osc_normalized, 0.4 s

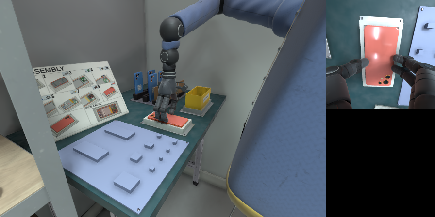R 539 -96 43, 0 2 -100, -23 97 2, 59, tips 0 -41 168, 15 41 171, -15 41 171. Camera 96 413 366, 63 -67 -39, -73 -68 1

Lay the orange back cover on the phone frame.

[0.002, 0.002, 0.026, 0.000, 0.000, 0.000, 0.12, 0.000, -0.105, 0.051, 0.000, 0.082, 0.035, 0.000, 0.083, 0.035]
